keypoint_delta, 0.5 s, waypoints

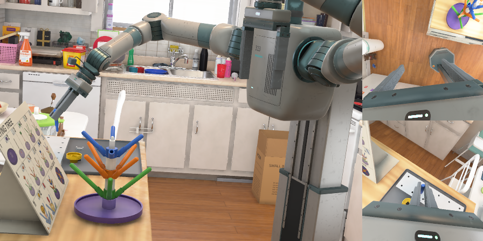R -420 462 1970, -54 81 -24, -49 -8 87, 12. L 202 176 1314, 0 100 0, -42 0 91, 128. Camera 1519, 2 22 98, 100 -9 0

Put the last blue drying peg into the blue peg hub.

R540424328573529508570531474 L500500499500500501500501501
